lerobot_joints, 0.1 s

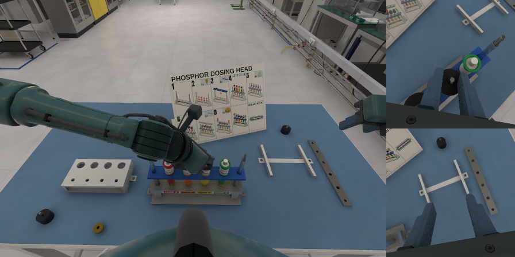R joints 77 89 -71 125 71 -74 -132, 432 -399 302, 50 -9 -86, -17 -98 0, 44. L joints 93 28 -110 123 45 -48 -116, 408 -34 215, 40 -51 -76, -78 -63 0, 22. Torso joints 480. Base. Head 0 45. Camera 111 0 611, 71 0 -70, 0 -100 0
{"right_j1.pos": 76.9, "right_j2.pos": 89.2, "right_j3.pos": -71.3, "right_j4.pos": 124.6, "right_j5.pos": 71.1, "right_j6.pos": -73.6, "right_j7.pos": -132.2, "right_grip.pos": 40, "left_j1.pos": 93.5, "left_j2.pos": 27.9, "left_j3.pos": -110.4, "left_j4.pos": 123.0, "left_j5.pos": 44.6, "left_j6.pos": -48.0, "left_j7.pos": -115.8, "left_grip.pos": 20, "t1.pos": 480.1, "forward.pos": 0.0, "left.pos": 0.0, "turn_left.pos": 0.0, "pan.pos": 0.1, "tilt.pos": 44.6}

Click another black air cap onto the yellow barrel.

{"right_j1.pos": 76.9, "right_j2.pos": 89.3, "right_j3.pos": -71.3, "right_j4.pos": 124.7, "right_j5.pos": 71.1, "right_j6.pos": -73.6, "right_j7.pos": -132.2, "right_grip.pos": 40, "left_j1.pos": 95.8, "left_j2.pos": 27.5, "left_j3.pos": -109.7, "left_j4.pos": 123.8, "left_j5.pos": 48.9, "left_j6.pos": -49.7, "left_j7.pos": -115.8, "left_grip.pos": 20, "t1.pos": 480.2, "forward.pos": 0.0, "left.pos": -0.1, "turn_left.pos": 0.0, "pan.pos": 0.1, "tilt.pos": 44.6}
